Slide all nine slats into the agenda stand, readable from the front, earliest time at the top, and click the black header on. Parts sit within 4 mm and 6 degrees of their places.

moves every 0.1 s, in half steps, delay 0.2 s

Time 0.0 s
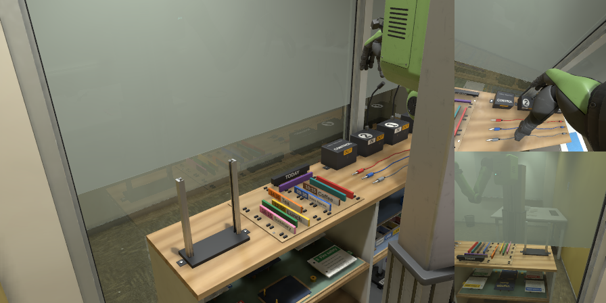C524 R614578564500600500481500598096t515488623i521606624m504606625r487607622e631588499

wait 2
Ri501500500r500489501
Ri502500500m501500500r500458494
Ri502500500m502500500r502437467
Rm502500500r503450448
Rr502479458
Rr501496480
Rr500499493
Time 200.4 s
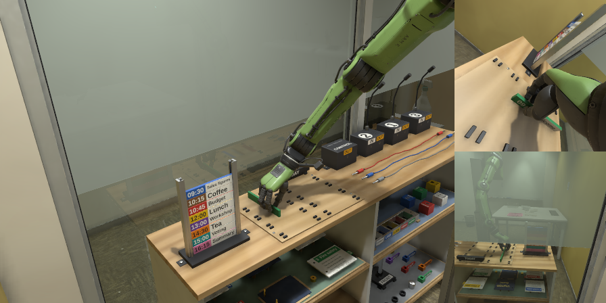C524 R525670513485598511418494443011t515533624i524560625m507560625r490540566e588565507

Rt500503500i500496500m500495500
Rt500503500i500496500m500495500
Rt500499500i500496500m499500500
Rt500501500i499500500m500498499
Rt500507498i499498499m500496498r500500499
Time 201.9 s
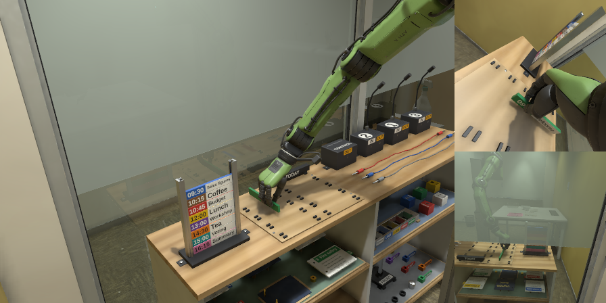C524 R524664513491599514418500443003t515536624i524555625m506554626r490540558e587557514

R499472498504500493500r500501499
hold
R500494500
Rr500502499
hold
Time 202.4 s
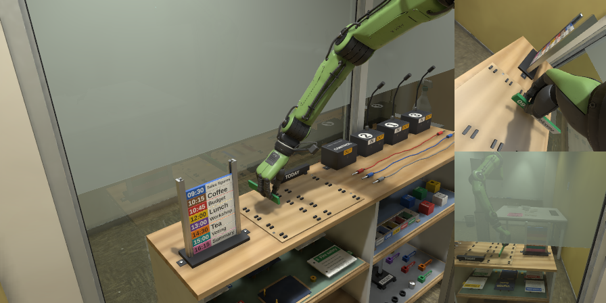C524 R524658513496599516418506443003t515536624i524555625m506554626r490542556e585549518

Rr500498501
Rr500498501
hold
Rr500498501
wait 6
R487490500496508499500
R470480501488518498500
R445468502480532498500
R421456497475544501500
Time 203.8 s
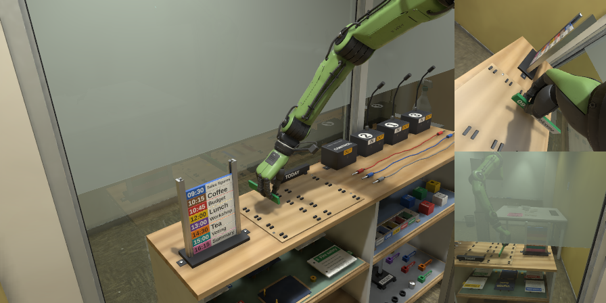C524 R522657513497599514416505446003t515536624i524555625m506554626r490539558e583548518

R403448487474548503500
R392446476475548507500
R388446468479546513500
R388446462487544517500
R390446456494542521500
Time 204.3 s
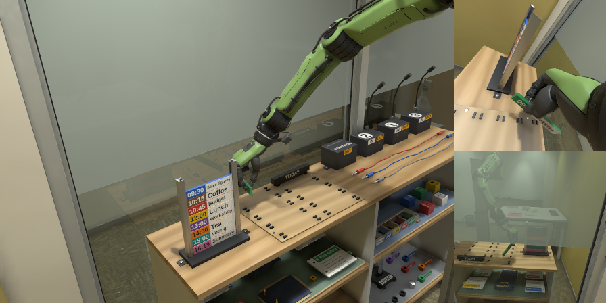C524 R500645509495600493402494482003t515536624i524555625m506554626r490539558e573545514

R394442451497540522500
R399436448503540524500
R404432446510540524500
R418428446514542521500
R434426449516542515500
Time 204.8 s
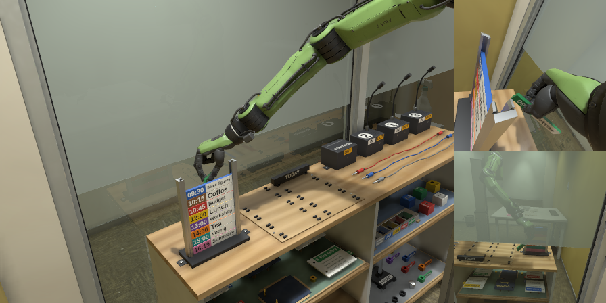C524 R469628496471596498406473523003t515536624i524555625m506554626r490539558e564546507

R456424451517544507500
R477426453517546499500
R499432454514546488500
R518440453511546478500
R533456445503544470500
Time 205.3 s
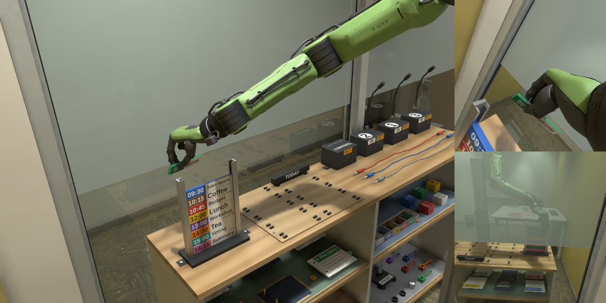C524 R459611485470593521421464550003t515536624i524555625m506554626r490539558e556553492

R542474444496542465500
R540492450493534469500
R531502459491526474500
R520508475493516483500
R510506486496508493500
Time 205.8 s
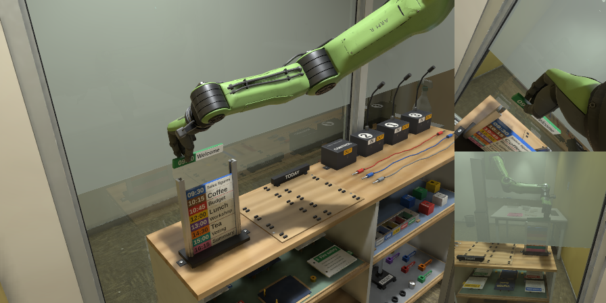C524 R468603471504597524436484575003t515536624i524555625m506554626r490539558e549557473

hold
hold
hold
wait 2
R500504500
R502510501
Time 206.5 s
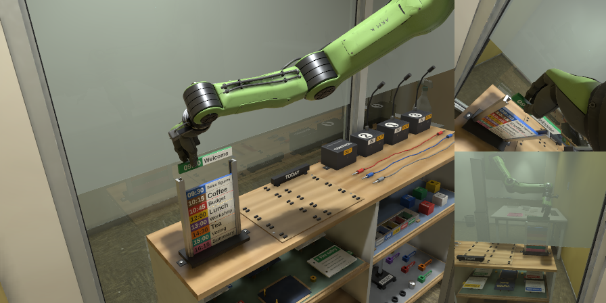C524 R470604469510597521440489579003t515536624i524555625m506554626r490539558e548557471

R502514501498500499500
R500516500
R498516499498500499500
R500518500499500498500
R500518500498500499500
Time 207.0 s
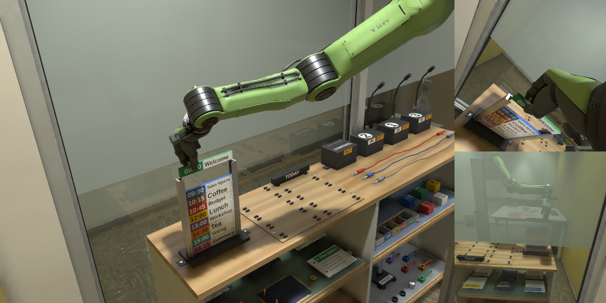C524 R470608469511597520440490579003t515536624i524555625m506554626r490539558e549558470

R500516500498500499500
R500512500
R500506500
hold
hold
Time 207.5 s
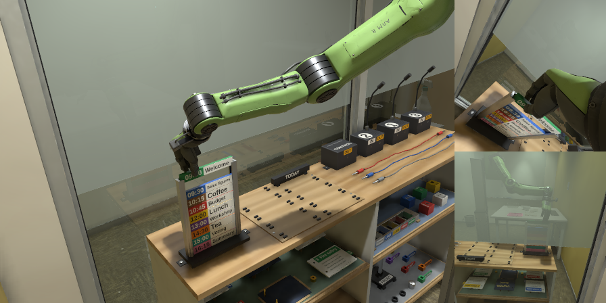C524 R470612469512598519439492579003t515536624i524555625m506554626r490539558e549559469

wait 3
R500504500
R500516500e500516500
R501530498e500532500
R501534498e500538500
R498524499e500526500
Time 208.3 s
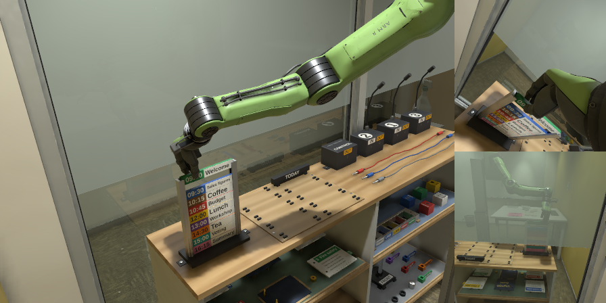C524 R470616469512598519439492579003t515536624i524555625m506554626r490539558e549562469

R500510500
hold
hold
hold
hold
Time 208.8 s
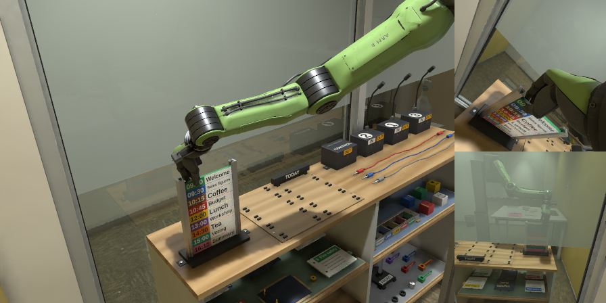C524 R470618469512598519440492579003t515536624i524555625m506554626r490539558e549565469

Rt501512496i499495498m499494497r500499501
Rt500505499i500498500m500497499r500499500
Rt500499500i500501500m500501500r500501500
Rt500498500i500502500m500502500r500501499
Rt500497500i500503500m500503500
Rt500496500i500504500m500504500
Rt500497500i500504500m500505500r500500501
Rt500499500m500505500r500500505
Ri500502500m500503499r500500506
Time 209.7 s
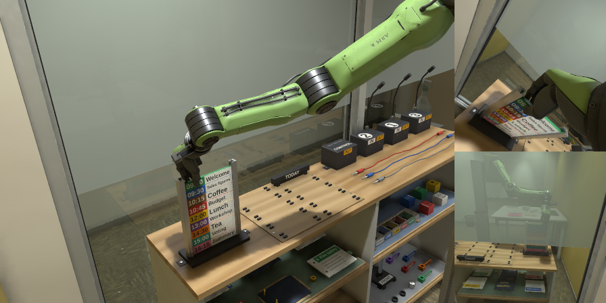C524 R470618469512597519440492579013t515531624i524560625m506559626r490540558e549566469

Rr500500505
Rr500501504
R500494500
R501486498
R501476498502500501500r500500501
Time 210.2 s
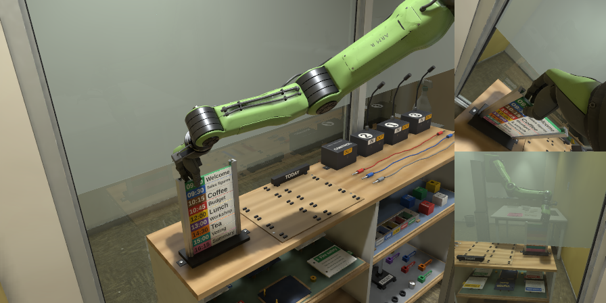C524 R470618469512597519440492579015t515531624i524562625m506562625r490540565e549565469

R500470500503500503500
R502472501
R502476501502500501500
R500484500502500501500
hold
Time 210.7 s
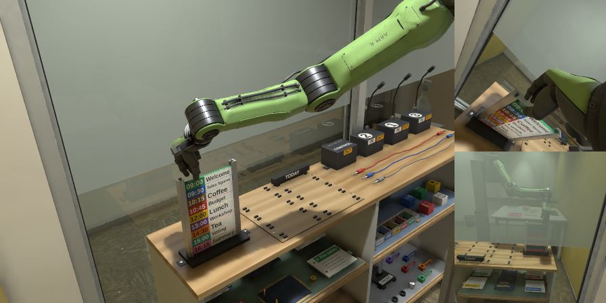C524 R470612469510597521440489579015t515532624i524562625m506562625r490540566e548564471

hold
hold
R514496494503498503500t500494500i500507500m500506500
R533492489505498510500
R562492488509494517500i500505500
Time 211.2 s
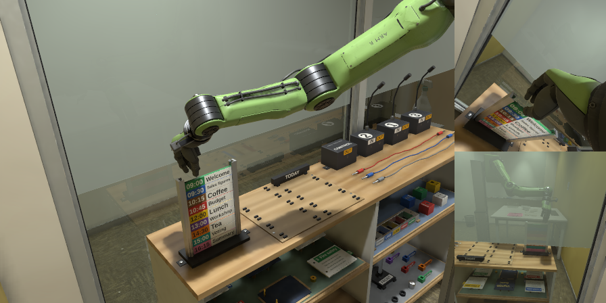C524 R471611469509597522439488579018t515530624i524563625m506564625r490540566e549564472

R591494490512492522500
R615506499510488524500
R626518513508486523500
R622532531503482518500
R611544546500482513500
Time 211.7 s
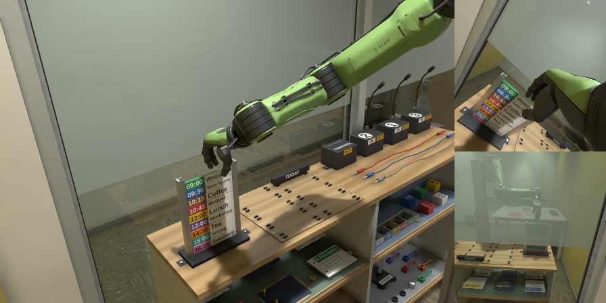C524 R497611469485594530436468570027t515526624i524568625m506568625r490540566e562566494

R594560562496482505500
R578572574494484498500
R558578584492486493500
R541578594493488489500
R526576602493490488500
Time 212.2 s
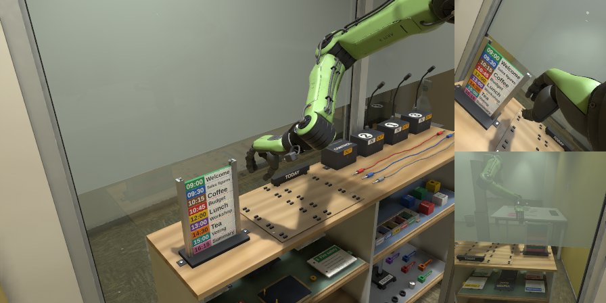C524 R518628488479595523427469561027t515526624i524568625m506568625r490540566e572549515

R516572607494492486500
R506564612494494484500
R503558616496494484500
R502554618496494484500
R508552613497492482500
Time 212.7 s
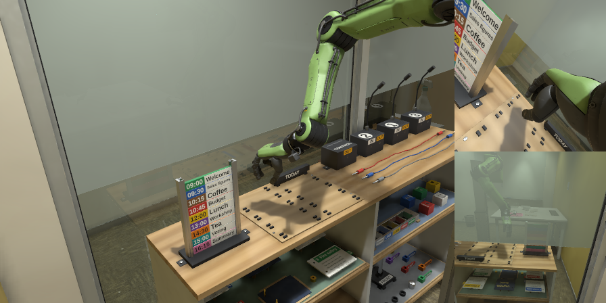C524 R520644514490598518420481557027t515526624i524568625m506568625r490540566e574540520

R514552592497490482500
R520552565496490484500
R514534531
R504512507
hold
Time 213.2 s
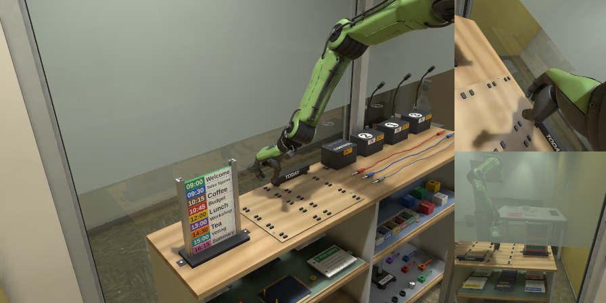C524 R525657535501599515415494552027t515526624i524568625m506568625r490540566e582547521

hold
hold
hold
B501500495
B504500482
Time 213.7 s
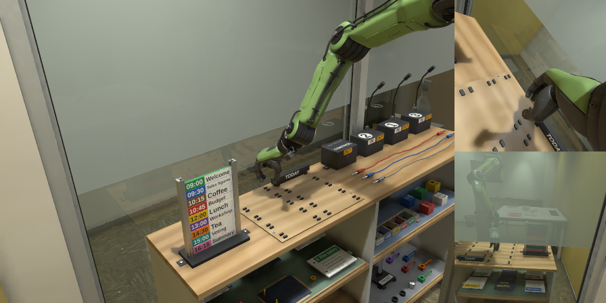C524 R524657535501599515415493552027t515526624i524568625m506568625r490540566e582548521

R502500501 B508500463
R501500502 B511499447
B513499439
R501498502 B513499440
B511499448
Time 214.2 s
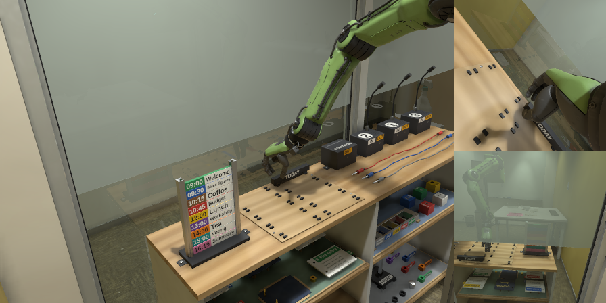C524 R537657549504599515423493563027t515526624i524568625m506568625r490540566e592548528

B508500463
R499500498 B504500482
hold
R499500498
hold
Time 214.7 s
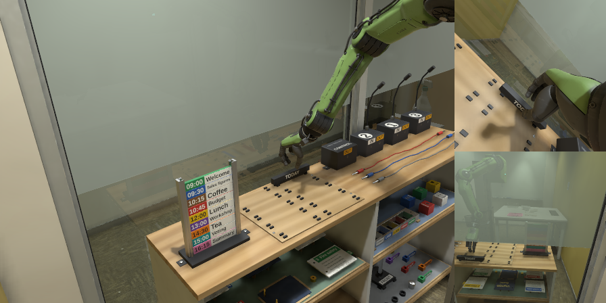C524 R548657560505599514430493572027t515526624i524568625m506568625r490540566e601547532

hold
hold
R501492504499504504500
R502486509496510507500
R506494514492518512500
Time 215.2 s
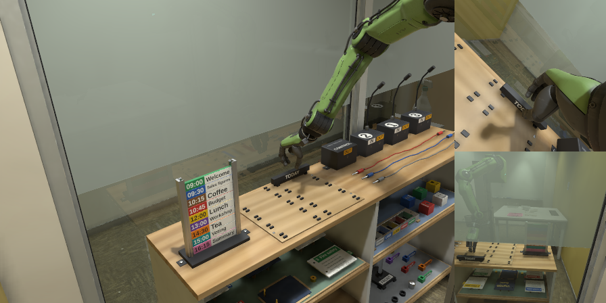C524 R547656560504599513432493573027t515526624i524568625m506568625r490540566e600547532

R510508516488522513500
R504520522490518512500
R496524528493510508500
R494520521
R495510511
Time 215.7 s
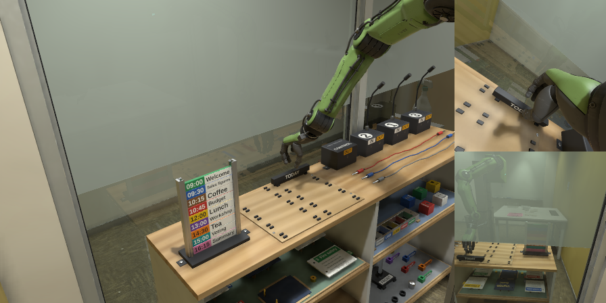C524 R548659565496600506443493582027t515526624i524568625m506568625r490540566e602550531

R497504503
R499500502
hold
hold
hold
R500510500500502500500
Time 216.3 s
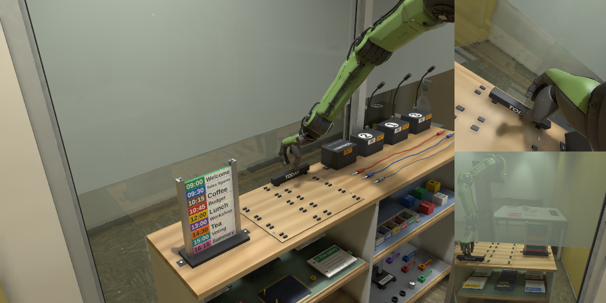C524 R547660566496600506443493582027t515526624i524568625m506568625r490540566e602553530

R500520500
R500524500500502500500
R500522500
R500520500
R501518498
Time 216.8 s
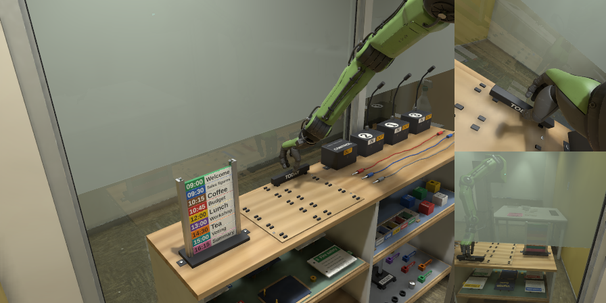C524 R547665567496600506444493583027t515526624i524568625m506568625r490540566e603559527

R500514500500500500500
R500510500
hold
hold
R500500500
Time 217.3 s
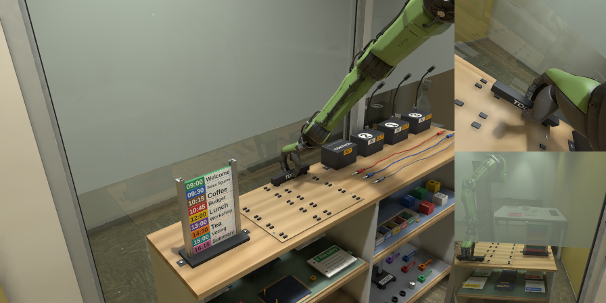C524 R547668566496600505444493583027t515526624i524568625m506568625r490540566e603563524

hold
Rt500505500i500496500m500496500
Ri500495500
Rt500505500i500495500m500496500
Rt500504500i500495500m500495500
Rt500504500i500495500
Rt500499500i500494500m500495500
Rt500503499i499498499m500500499
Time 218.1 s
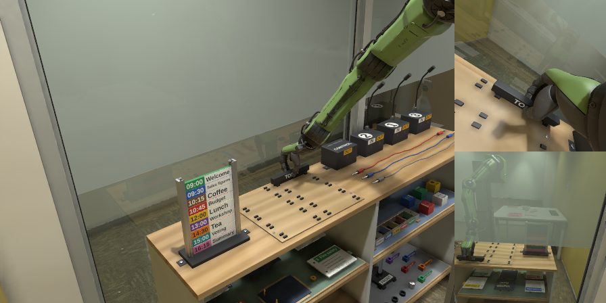C524 R547668566496600505444493583016t515531625i524562626m506562625r490540566e603563524

Rt501509498i499498499m500499499r500500498
Rt501514496i499497498m500498498r500500497
Ri499495498m500496498r500500497
R501498498i499493498m500494498r500500497
R501494498r500500497
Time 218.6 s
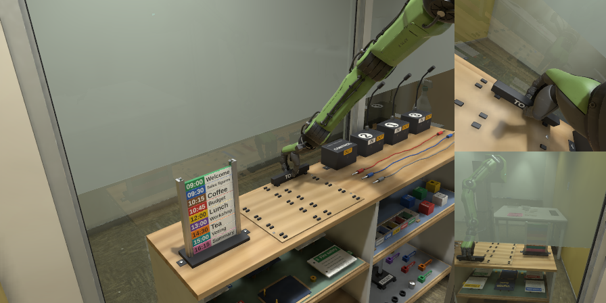C524 R547668566496600505444493583014t515533624i524561626m506562625r490540564e603563524

R500486500r500500497
R500478500r500500497
R502472499502500501500
R501466498t501512497r500501497
R501464498
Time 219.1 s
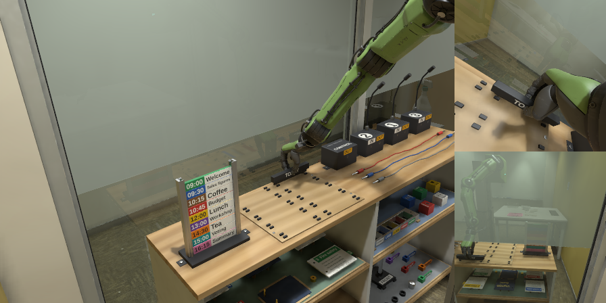C524 R547665566496600506444493583014t515532624i524561625m507561625r490540559e603558527

R500468500
R502474501500500500500r500501499
R501484498
hold
Rt502512496r500501499
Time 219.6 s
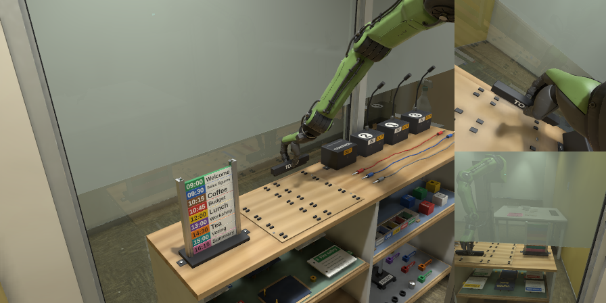C524 R547657566496600507444492583014t515532624i524561626m507561625r490542556e601549532

R502500501
hold
hold
Rr499499501
hold
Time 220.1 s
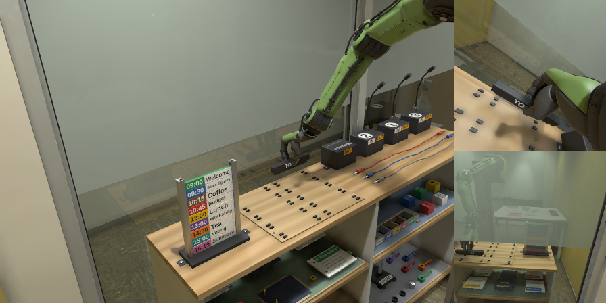C524 R548657566496600507444492583013t515532624i524561626m507561625r489542556e601549532

Rr500499501
Rr500499501
hold
Rr500499501
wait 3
R486492483504502501500
R469484464507502504500
R446476438510502507500
R428468420512500508500
R420462413514498508500
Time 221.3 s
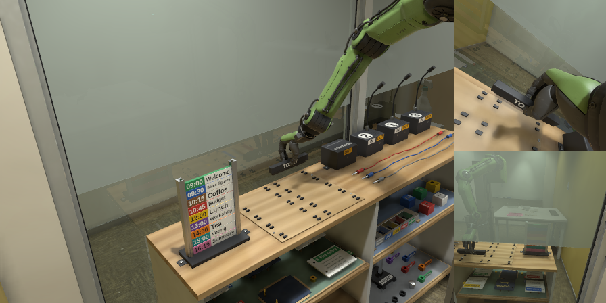C524 R543655562494599510445488583013t515532624i524561626m507561625r490540557e599548532

R419458415512498508500
R419454417510498507500
R420450419510498507500
R421446422508498507500
R423442424509498505500
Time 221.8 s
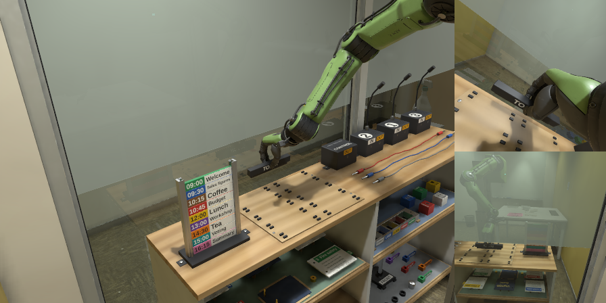C524 R522644540486597521446475580013t515532624i524561626m507561625r490540557e590552528

R424436427509498505500
R428432428507500504500
R430428427
R432426427502502501500
R435422426501502498500
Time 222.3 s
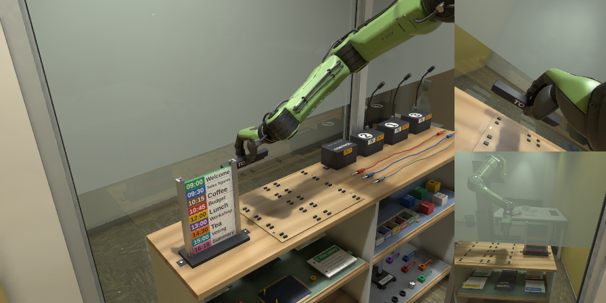C524 R502628521482594528446467578013t515532624i524561626m507561625r490540557e581558520

R440422423497502497500
R445426419494502494500
R449432413488502492500
R456444403482500490500
R464462397478500489500
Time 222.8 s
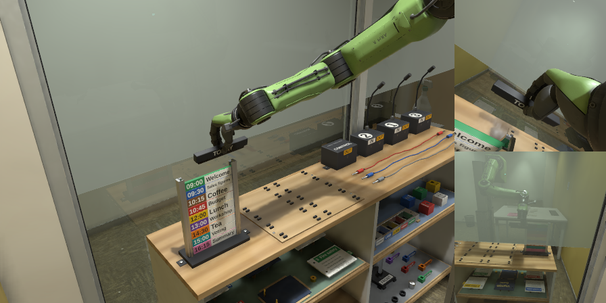C524 R485607498487596524447473580013t515532624i524561626m507561625r490540557e568566506

R477482410478500489500
R487498427482500490500
R495506455489498495500
R499506475492498498500
hold
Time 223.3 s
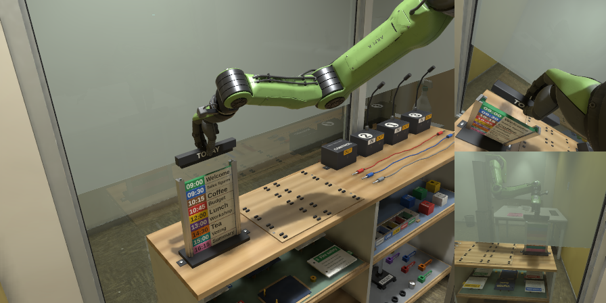C524 R480602477496600508445491583013t515532624i524561626m507561625r490540557e559571488

hold
hold
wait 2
R498504499
R496508499
R499512498498500501500
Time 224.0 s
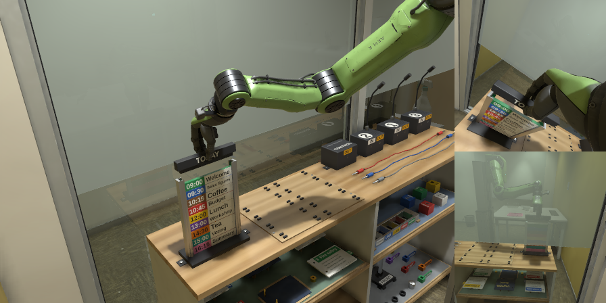C524 R479603475496600506444492583013t515532624i524561626m507561625r490540557e559572487

R501514498
R502516501498500499500
R500516500
R500516500
R500512500
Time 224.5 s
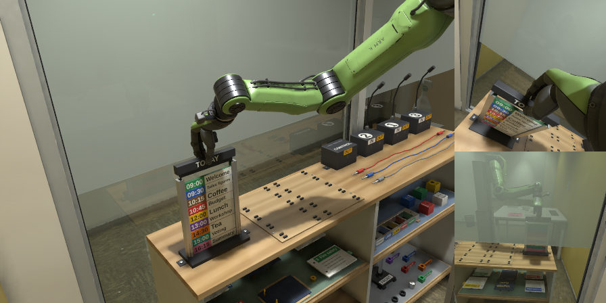C524 R479607475496600505445493583013t515532624i524561626m507561625r490540557e560573487

R500508500
hold
hold
hold
hold
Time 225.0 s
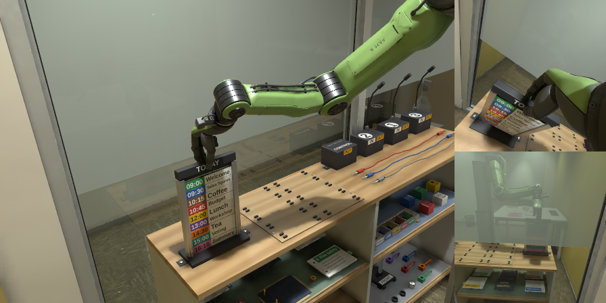C524 R479609475496600505444494583014t515532624i524560626m507561625r490540557e561573487

hold
hold
R500502500
R500504500
R500506500
hold
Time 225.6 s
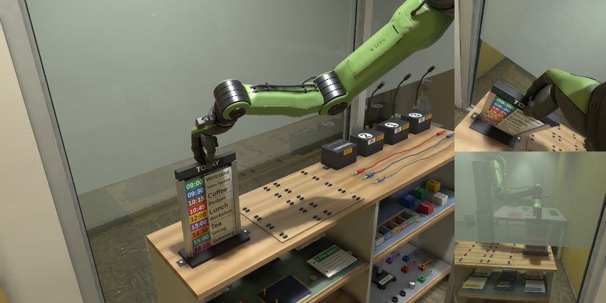C524 R479609475496600505444494583013t515532624i524560625m507561625r490540557e561573487

R500504500501502498500
hold
hold
R500504500500500500500t501508498i499496499m499498499r501500508
Rt502523492i498489496m499490496r500500506
Rt505537482i497481492m499483492r500501502
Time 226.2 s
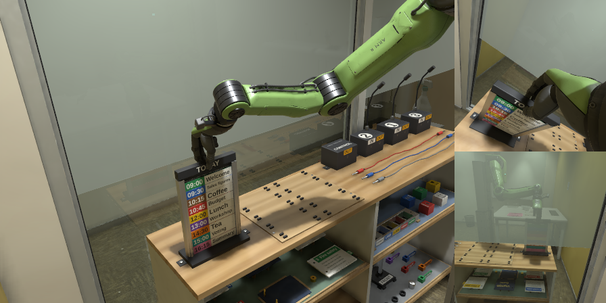C524 R479609475496600504445494583013t515532624i524560625m507561625r490540558e561573486

Rt506540479i497479491m499482491r500500497
Rr500500497
Rr500501497
Rr500501497e500506500
R499510498e500512500
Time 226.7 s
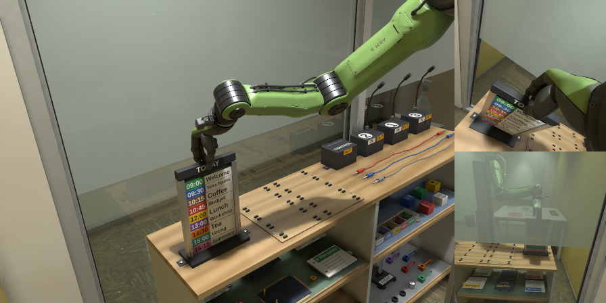C524 R479609475496600504445494583011t516533624i528559625m507560624r490541560e561573486

R498520499r500501498e500520500
R498524499e502520501
hold
hold
hold
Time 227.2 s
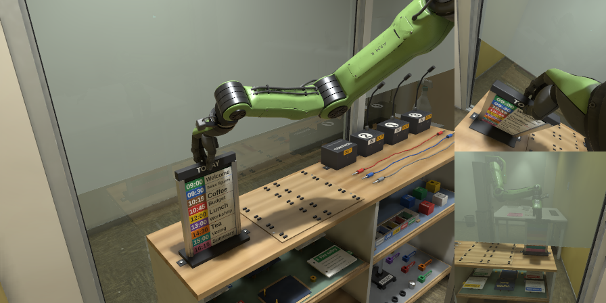C524 R480610475495600504445494583011t516533624i528559625m507560624r490542557e560576487

hold
R498514499e506498500
R498504499e506488500
R498498499e504484499
R498498499i492482492r500501499
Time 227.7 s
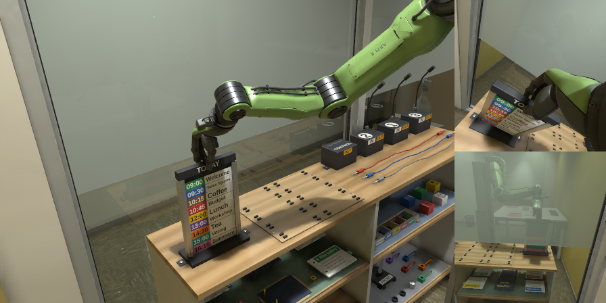C524 R479610475496600504445494584011t516533624i528559625m507560624r490542557e560575486

hold
hold
Ri497480491
R500498500
R499498502t504530487i498484494m499486494
Rt501511497i499495498m500495498
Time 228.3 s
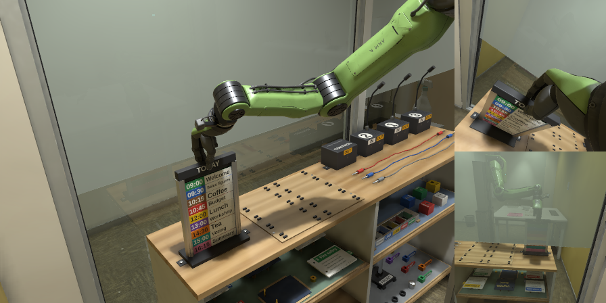C524 R479610475496600504445494583012t514533624i523560625m506560625r490543556e561574486

Rt500499500i499501500m500501500
R500500500t500498500i499502500m500502500
Rt500498499i499504500m500503500
Rt500498499i500505500m500504500
Rt500492500i501508500m500508500r500498504
Rr500497506
Rt501496500i501504500r500497507
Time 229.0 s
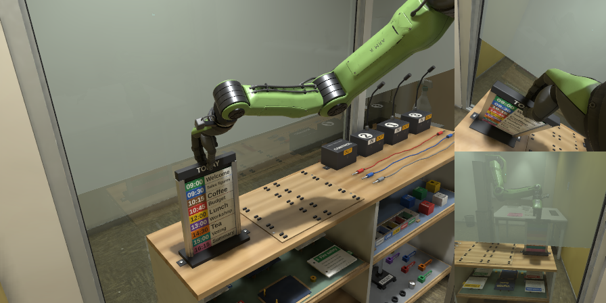C524 R479610475496600504445494583021t514528624i522565625m506564625r490543556e561574486

Rt501499500r500499506
R501498498
R501494498i501500500
R500486500t500501500r500500501
R500478500502500501500
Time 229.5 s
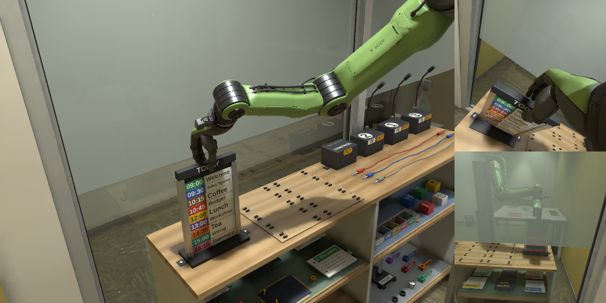C524 R479609475496600504445494583033t515523624i523570625m506570625r490540565e560574486

R502468499
R506460494502500501500
R508454488
R516452474
R529454461496500501500
